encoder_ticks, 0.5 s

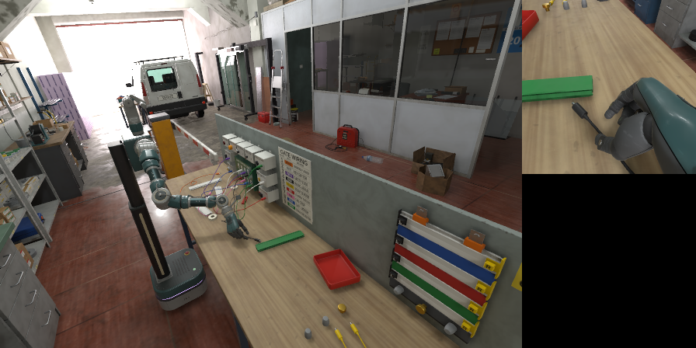R joints -10 54 15 70 8 -62 127, 373 -749 889, 50 -30 -81, -56 -83 -3, 14, tips 15 27 125, 15 67 126, 7 43 74, -10 41 66, -21 39 59. Torso joints 801. Base. Camera -17 -1767 1763, 41 80 -44, 86 -50 -11
1938,2662,2221,2845,2144,1345,3496,14,15,27,125,15,67,126,7,43,74,-10,41,66,-21,39,59,801,0,0,2048

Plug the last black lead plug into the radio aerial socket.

2197,2621,2120,2661,2028,1229,3584,11,15,28,125,15,65,126,6,43,74,-10,41,65,-21,39,59,801,0,0,2048
